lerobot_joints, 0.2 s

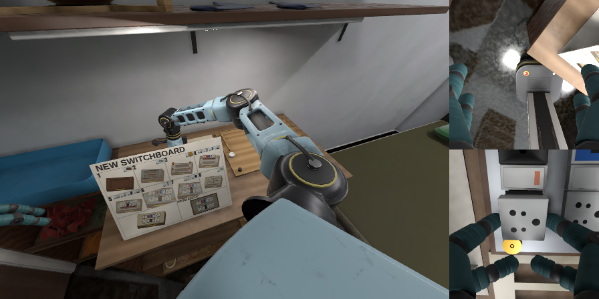R joints 87 47 -109 68 -79 67 -125, 563 -323 72, 3 9 -100, 81 -58 -3, 41, tips 19 -29 132, 19 28 130, -19 14 109, -19 -13 109. L joints 117 30 -114 85 -66 83 -42, 522 142 272, 0 0 -100, 0 -100 0, 112, tips 19 66 131, 19 -66 131, -19 -66 131, -19 66 131. Torso joints 706. Base. Head -54 46. Camera 101 -67 627, 40 -57 -72, -81 -58 0
{"right_j1.pos": 87.1, "right_j2.pos": 46.8, "right_j3.pos": -108.7, "right_j4.pos": 68.3, "right_j5.pos": -79.2, "right_j6.pos": 66.7, "right_j7.pos": -125.1, "right_grip.pos": 37, "right_thumb_x.pos": 18.7, "right_thumb_y.pos": -29.1, "right_thumb_z.pos": 131.9, "right_index_x.pos": 18.6, "right_index_y.pos": 28.0, "right_index_z.pos": 130.5, "right_middle_x.pos": -18.6, "right_middle_y.pos": 14.0, "right_middle_z.pos": 108.7, "right_ring_x.pos": -18.6, "right_ring_y.pos": -13.3, "right_ring_z.pos": 109.0, "left_j1.pos": 117.4, "left_j2.pos": 30.1, "left_j3.pos": -114.5, "left_j4.pos": 84.8, "left_j5.pos": -65.6, "left_j6.pos": 83.0, "left_j7.pos": -41.8, "left_grip.pos": 100, "left_thumb_x.pos": 18.6, "left_thumb_y.pos": 66.1, "left_thumb_z.pos": 131.0, "left_index_x.pos": 18.6, "left_index_y.pos": -66.1, "left_index_z.pos": 131.0, "left_middle_x.pos": -18.6, "left_middle_y.pos": -66.1, "left_middle_z.pos": 131.0, "left_ring_x.pos": -18.6, "left_ring_y.pos": 66.1, "left_ring_z.pos": 131.0, "t1.pos": 705.8, "forward.pos": 0.0, "left.pos": 0.0, "turn_left.pos": 0.0, "pan.pos": -54.4, "tilt.pos": 45.8}

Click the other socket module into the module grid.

{"right_j1.pos": 87.2, "right_j2.pos": 42.4, "right_j3.pos": -109.9, "right_j4.pos": 64.5, "right_j5.pos": -80.2, "right_j6.pos": 70.0, "right_j7.pos": -123.7, "right_grip.pos": 23, "right_thumb_x.pos": 18.6, "right_thumb_y.pos": -25.1, "right_thumb_z.pos": 131.1, "right_index_x.pos": 18.6, "right_index_y.pos": 21.2, "right_index_z.pos": 129.1, "right_middle_x.pos": -18.6, "right_middle_y.pos": 14.0, "right_middle_z.pos": 108.6, "right_ring_x.pos": -18.6, "right_ring_y.pos": -13.3, "right_ring_z.pos": 109.0, "left_j1.pos": 117.4, "left_j2.pos": 30.0, "left_j3.pos": -114.5, "left_j4.pos": 84.8, "left_j5.pos": -65.6, "left_j6.pos": 83.0, "left_j7.pos": -41.8, "left_grip.pos": 100, "left_thumb_x.pos": 18.6, "left_thumb_y.pos": 66.1, "left_thumb_z.pos": 131.0, "left_index_x.pos": 18.6, "left_index_y.pos": -66.1, "left_index_z.pos": 131.0, "left_middle_x.pos": -18.6, "left_middle_y.pos": -66.1, "left_middle_z.pos": 131.0, "left_ring_x.pos": -18.6, "left_ring_y.pos": 66.1, "left_ring_z.pos": 131.0, "t1.pos": 705.8, "forward.pos": 0.0, "left.pos": 0.1, "turn_left.pos": 0.0, "pan.pos": -54.2, "tilt.pos": 45.8}
